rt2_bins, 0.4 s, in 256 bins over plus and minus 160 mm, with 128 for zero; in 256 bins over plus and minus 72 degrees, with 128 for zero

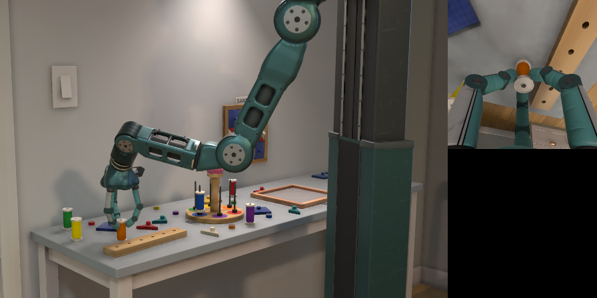R 471 -228 56, 0 0 -100, -29 96 0, 21, tips 0 -17 153, 17 10 152, -16 9 153. Base. Camera 650 1326 481, -28 -95 -15, -96 28 1

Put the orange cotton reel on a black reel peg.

0 128 128 133 128 128 128 247 128 130 126 124 127 126 131 126 126 128 128 128
